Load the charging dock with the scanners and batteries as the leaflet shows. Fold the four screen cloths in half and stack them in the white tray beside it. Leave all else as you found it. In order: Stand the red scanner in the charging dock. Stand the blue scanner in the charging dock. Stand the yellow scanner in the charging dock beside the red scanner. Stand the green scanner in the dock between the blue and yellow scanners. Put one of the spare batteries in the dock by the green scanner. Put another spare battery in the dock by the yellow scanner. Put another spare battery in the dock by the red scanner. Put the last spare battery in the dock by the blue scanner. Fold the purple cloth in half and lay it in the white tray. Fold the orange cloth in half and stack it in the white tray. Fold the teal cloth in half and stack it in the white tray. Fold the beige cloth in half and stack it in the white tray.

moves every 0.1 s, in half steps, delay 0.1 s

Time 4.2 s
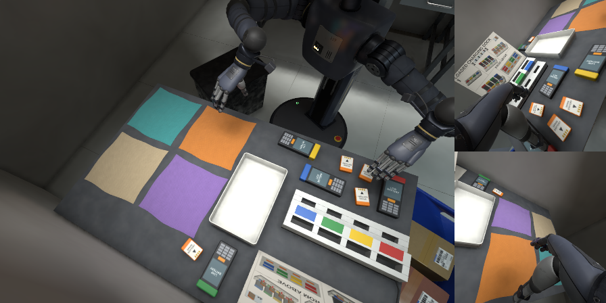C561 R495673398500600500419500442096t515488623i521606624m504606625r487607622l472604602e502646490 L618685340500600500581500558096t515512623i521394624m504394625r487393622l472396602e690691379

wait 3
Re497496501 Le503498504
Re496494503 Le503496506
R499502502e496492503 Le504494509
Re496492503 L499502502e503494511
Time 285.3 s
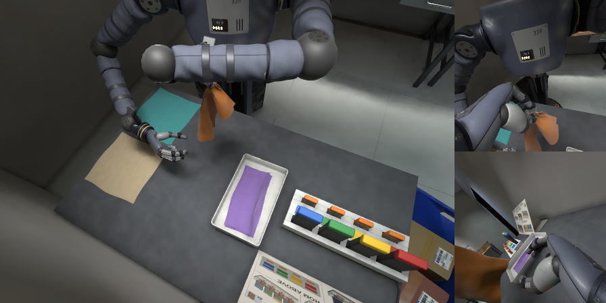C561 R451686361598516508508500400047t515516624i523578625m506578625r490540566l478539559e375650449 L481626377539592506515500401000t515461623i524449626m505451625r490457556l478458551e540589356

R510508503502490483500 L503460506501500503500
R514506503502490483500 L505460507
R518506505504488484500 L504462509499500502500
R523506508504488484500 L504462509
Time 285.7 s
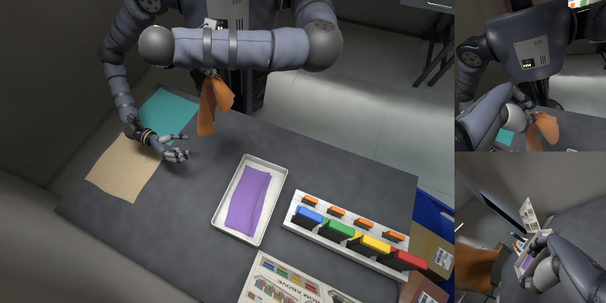C561 R453687362599503516516500401047t515516624i523578625m506578625r490540566l478539559e379656446 L482618379538592506515500401000t515461623i524449626m505451625r490457556l478458551e541584356

R527504510504488484500 L505462507501500503500
R532504513504488484500 L503462506501500503500
R534504514503490486500 L503462506498500504500e504476505
R537504516503490486500 L505460507e506472506
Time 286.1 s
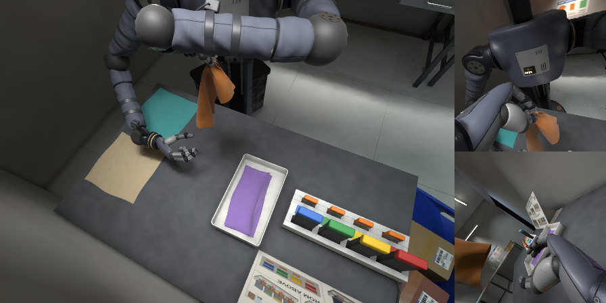C561 R457688364597492523524501403047t515516624i523578625m506578625r490540566l478539559e384660443 L483611380536593506515500401000t515461623i524449626m505451625r490457556l478458551e542581357

R539502517504488484500 L504462509501500503500e502476505
R532502513502490488500 L503470506
R523502508502494492500 L503480504
R511502504 L502490501
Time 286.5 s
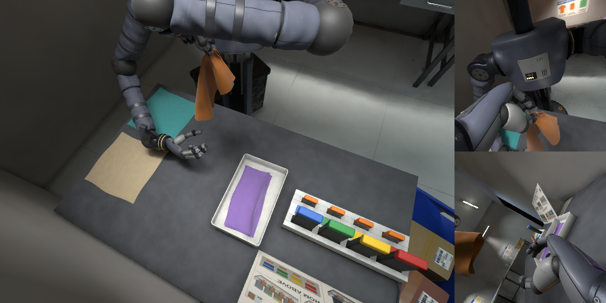C561 R466688367593479531532500405047t515516624i523578625m506578625r490540566l478539559e389664441 L484602382534594505515500401000t515461623i524449626m505451625r490457556l478458551e543576358

R504500502501498498500 L500496500
hold
R500500500
hold
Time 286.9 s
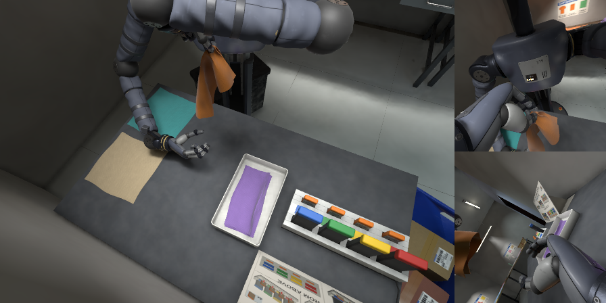C561 R467688368592477533534500406047t515516624i523578625m506578625r490540566l478539559e390665440 L484601382534594505515500401000t515461623i524449626m505451625r490457556l478458551e543575358

hold
hold
hold
L500500500499500502500
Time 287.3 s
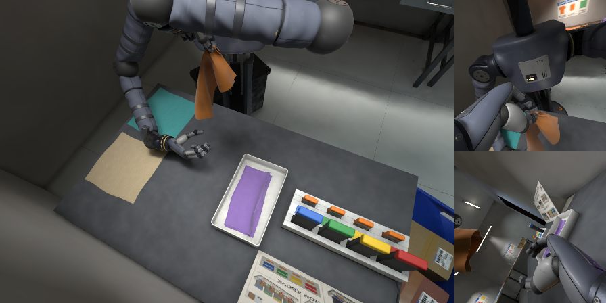C561 R467688368592477533534500406047t515516624i523578625m506578625r490540566l478539559e390665440 L484601382534594505515500401000t515461623i524449626m505451625r490457556l478458551e543575358

hold
hold
hold
hold
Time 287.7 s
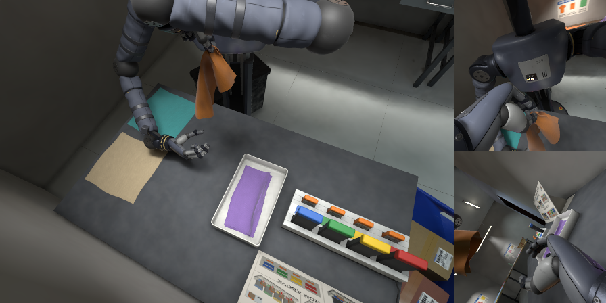C561 R467688368592477533534500406047t515516624i523578625m506578625r490540566l478539559e390665440 L484601382534594505515500401000t515461623i524449626m505451625r490457556l478458551e543575358

hold
hold
hold
hold
hold
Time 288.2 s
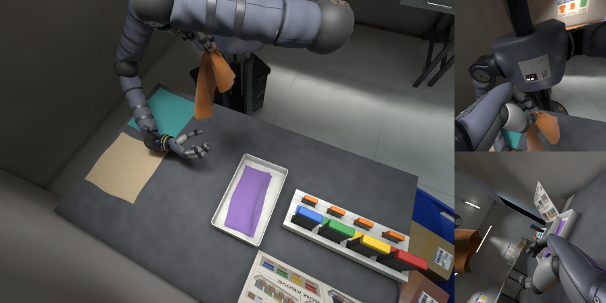C561 R467688368592477533534500406047t515516624i523578625m506578625r490540566l478539559e390665440 L484601382534594505515500401000t515461623i524449626m505451625r490457556l478458551e543575358

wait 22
Rt500499500i500501500m500501500
R494496494498496504500t500491500i500510500m500510500 L502502501500502500500
R486494488497490505500t500484500i500516500m500516500 L502506501500504500500
R478492481496486507500 L500510500500506500500
R477490479495482509500t500491500m500508500 L501512498500506500500
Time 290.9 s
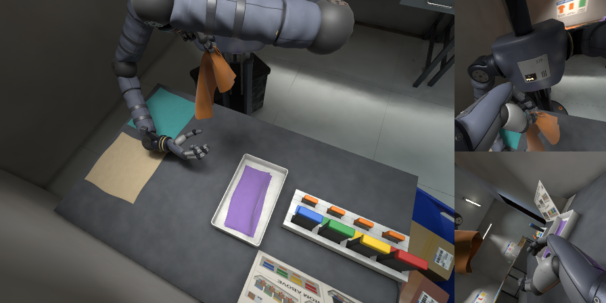C561 R466688367591480536537500407063t515508624i523587625m507586625r490540566l478539559e389664438 L484601382534594504513500401000t515461623i524449626m505451625r490457556l478458551e543576358

R478488477494480511500 L503512499500508500500
R480488478494480511500i500501500 L503514499500508500500
R484486480494482511500 L502516501500506500500
R487486482494482511500 L502516501500506500500
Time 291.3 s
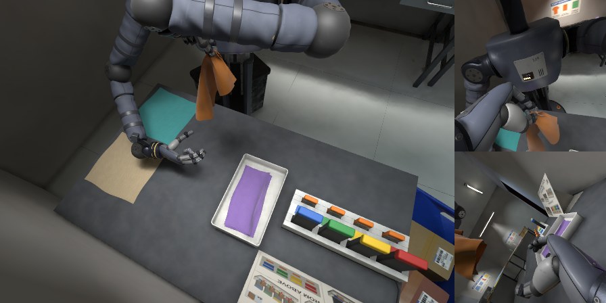C561 R461686363586487549549499413080t515499624i523594625m507594625r490540566l478539559e387660428 L484604381534594503508500400000t515461623i524449626m505451625r490457556l478458551e542577358

R491486484494482511500 L503516499500506500500
R493484483495480509500 L503518499500506500500
R497484485493480508500 L504518500500504500500
R500484487491482509500 L504518500500504500500e501504498
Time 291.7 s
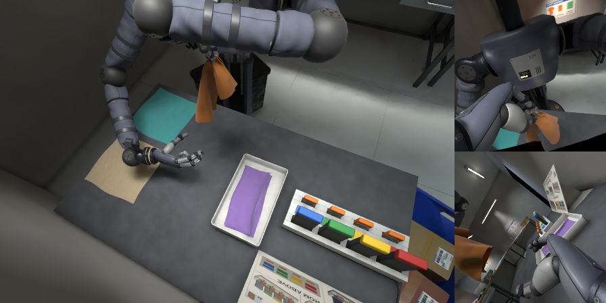C561 R458683360580495560561500420080t515499624i523594625m507594625r490540566l478539559e386657419 L485608381534594501504500400000t516461623i524449626m505451625r490457556l478458551e541580357

R504484489491482509500 L504518497500504500500e498502499
R504480489491482509500 L503518499500506500500
R507480488491482509500 L503518499500506500500
R508480486489482508500 L503516499500504500500
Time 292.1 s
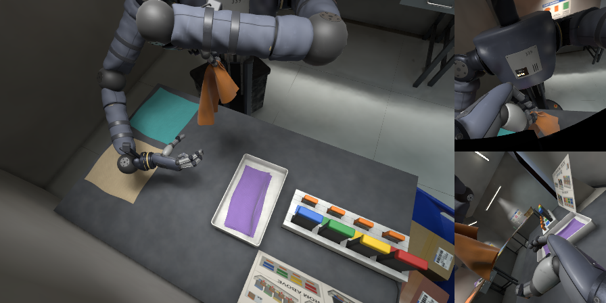C561 R458680357571504571571499429080t515499624i523594625m507594625r490540566l478539559e387654411 L485612381534594500500500400000t516461623i524449626m505451625r490457556l478458551e542581357

R510480485489482508500 L503518499500504500500e500500500
R511480488491482509500 L503518499500504500500e502494501
R513478489491482509500 L503516499500504500500e502494501
R514478492491482509500 L503516499500506500500e502494501
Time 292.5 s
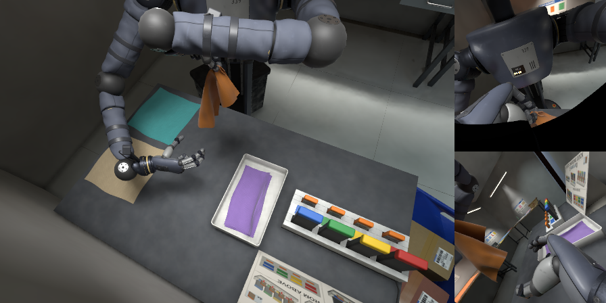C561 R460676355560513579580499439080t515499624i523594625m507594625r490540566l478539559e390651403 L486616381534594499497500400000t516461623i524449626m505451625r490457556l478458551e542582357

R514480492492482507500 L503518499500506500500e502496501
R516482495490482506500 L503518499500504500500e498506499
R520482502488482505500 L503518499500504500500e501510498
R523480508487482507500 L503518499499506502500
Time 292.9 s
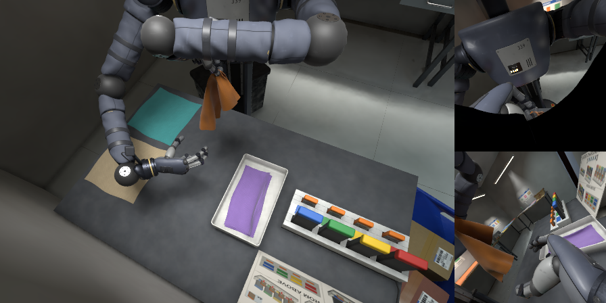C561 R462672353548522585587500451080t515499624i523594625m507594625r490540566l478539559e393648396 L486619380534594498494500400000t516461623i524449626m505451625r490457556l478458551e542582357

R526480512487482507500 L504518502
R525482516490484506500 L504516502500504500500
R522484514491488504500 L503512499500504500500
R517490511494490503500 L501510498
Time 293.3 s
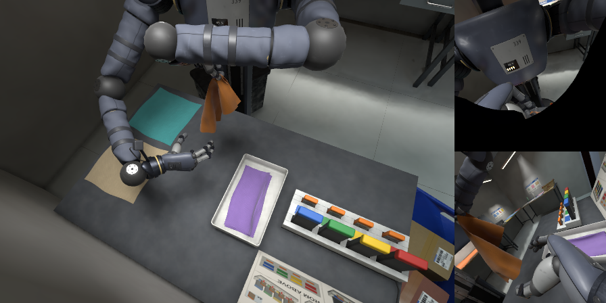C561 R467668355536531588593500462080t515499624i523594625m507594625r490540566l478539559e395645392 L487623380534594496490500400000t516461623i524449626m505451625r490457556l478458551e542584356

R509494505 L500506500500502500500
R504498502
hold
hold
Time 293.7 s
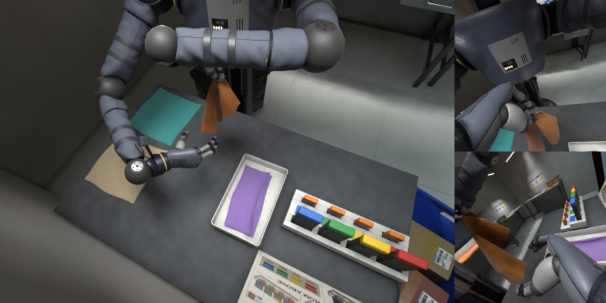C561 R469667357531534589594500467080t515499624i523594625m507594625r490540566l478539559e396645391 L487625380534594496488500401000t516461623i524449626m505451625r490457556l478458551e542585356

hold
hold
hold
hold
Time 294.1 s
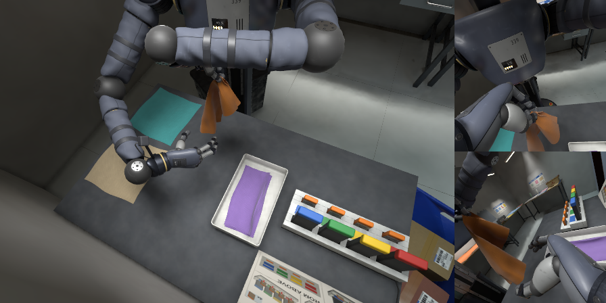C561 R469667357531534589594500466080t515499624i523594625m507594625r490540566l478539559e396645391 L487625380534594496488500401000t516461623i524449626m505451625r490457556l478458551e542585356

hold
hold
hold
hold
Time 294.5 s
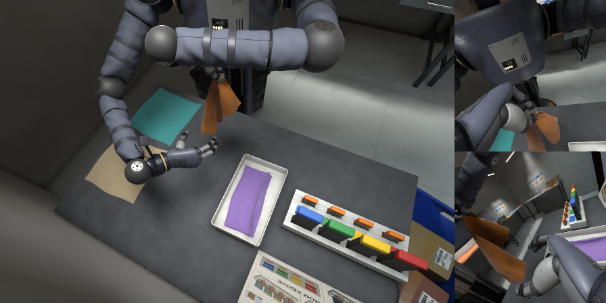C561 R469667357531534589594500466080t515499624i523594625m507594625r490540566l478539559e396645391 L487625380534594496488500401000t516461623i524449626m505451625r490457556l478458551e542585356

hold
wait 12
R504502509500498500500
R507506517500496500500
R510510524500494500500
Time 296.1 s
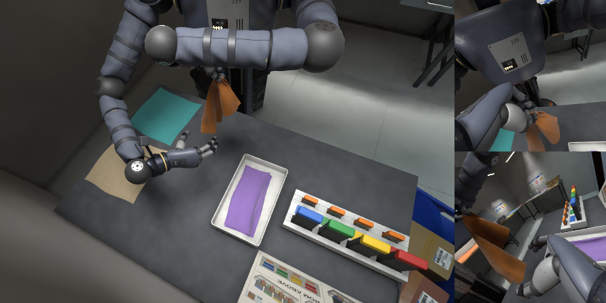C561 R469667357531534589594500467080t515499624i523594625m507594625r490540566l478539559e396645391 L487625380534594496488500401000t516461623i524449626m505451625r490457556l478458551e542585356

R511510526500494500500e503514511
R512510529500494500500
R512512529500494500500
R512512529500492500500
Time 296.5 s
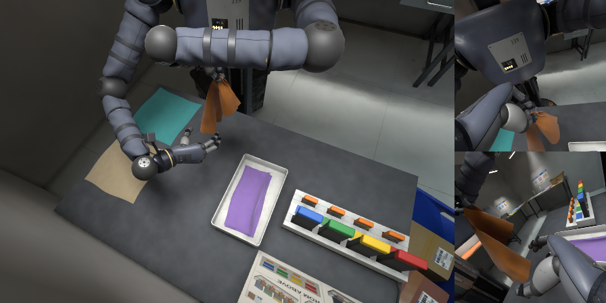C561 R471669362528534590596500470080t515499624i523594625m507594625r490540566l478539559e396647393 L487625380534594496488500401000t516461623i524449626m505451625r490457556l478458551e542585356

R510510528500492500500
R508508523
R506506515500498500500
R505502507500498500500
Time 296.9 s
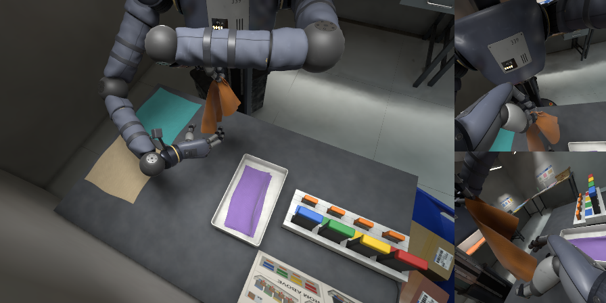C561 R473672369523534591597500476080t515499624i523594625m507594625r490540566l478539559e396649395 L487625380534594496488500401000t516461623i524449626m505451625r490457556l478458551e542585356

hold
R500500500
hold
hold
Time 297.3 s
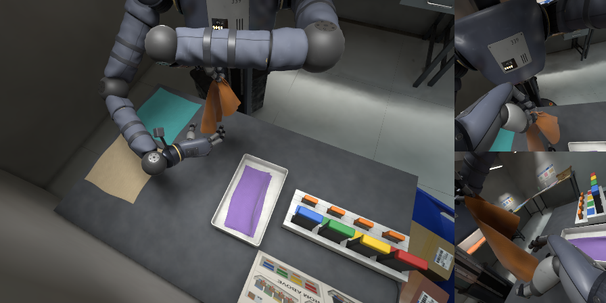C561 R474672370522534591597500477080t515499624i523594625m507594625r490540566l478539559e396649395 L487625380534594496488500401000t516461623i524449626m505451625r490457556l478458551e542585356

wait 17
Rt500502500i500499500m500499500
R501500503t500506500i500495500m500495500
hold
R501502503t500506500i500495500m500495500
Rt500505500i500495500m500495500
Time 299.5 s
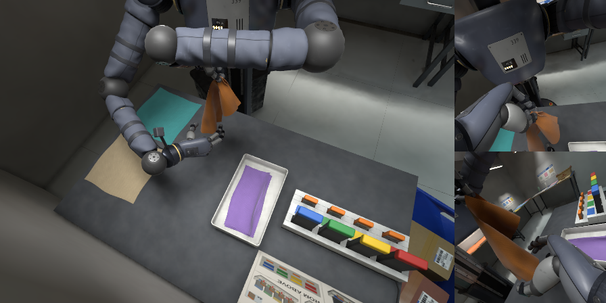C561 R474672370522534591597500476071t515504624i523590625m507590625r490540566l478539559e396649395 L487625380534594496488500401000t516461623i524449626m505451625r490457556l478458551e542585356

Rt500505500i500495500m500495500
Rt500505500i500495500m500495500
Rt500505500i500495500m500495500
Rt500505500i500495500m500495500
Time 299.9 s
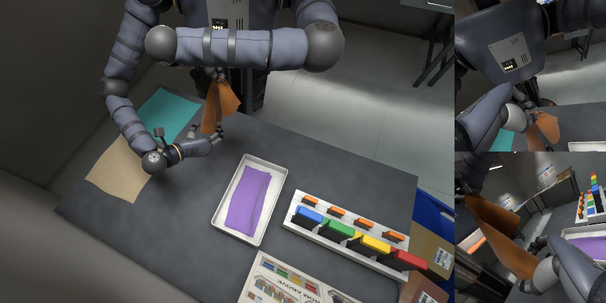C561 R474672370522534591597500476059t515510624i523584625m506584626r490540566l478539559e396649395 L487625380534594496488500401000t516461623i524449626m505451625r490457556l478458551e542585356

Rt500504500i500495500m500495500
Rt500504500i500495500m500495500
Rt500504500i500495500m500495500
Rt500504500i500495500m500494500
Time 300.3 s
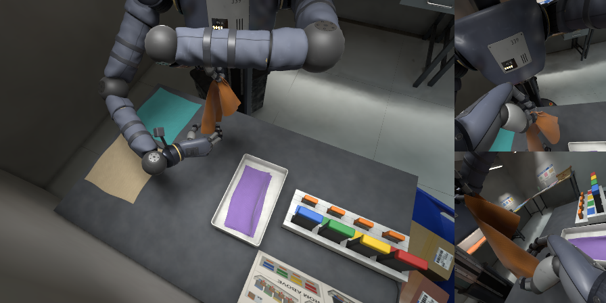C561 R474672370522534591597500476048t515515624i523578625m506578626r490540566l478539559e396649395 L487625380534594496488500401000t516461623i524449626m505451625r490457556l478458551e542585356

Rt500504500i500495500m500495500
Rt500504500i500495500m500494500
Rt500504500i500495500m500494500
Rt500504500i500495500m500494500
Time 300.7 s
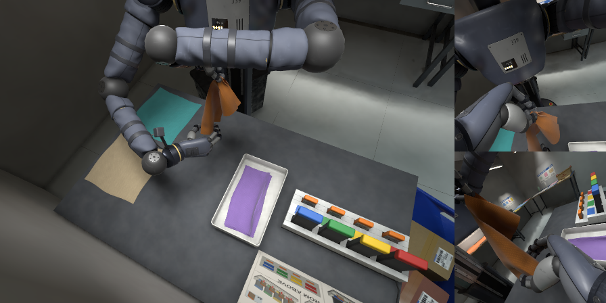C561 R474672370522534591597500476037t515520624i523572625m506571626r490540566l478539559e396649395 L487625380534594496488500401000t516461623i524449626m505451625r490457556l478458551e542585356

Rt500504500i500495500m500494500
Rt500504500i500495500m500494500
Rt500504500i500495500m500494500
Rt500504500i500495500m500494500
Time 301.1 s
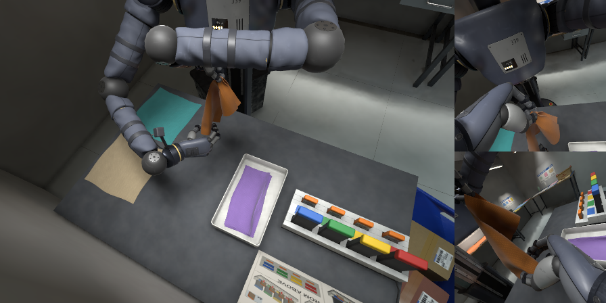C561 R474672370522534591597500476025t515524624i523565625m506563626r490540566l478539559e396649395 L487625380534594496488500401000t516461623i524449626m505451625r490457556l478458551e542585356

Rt500504500i500495500m500494500
Rt500505500i500495500m500494500
Rt500505500i500495500m500494500
Rt500505500i500495500m500494500
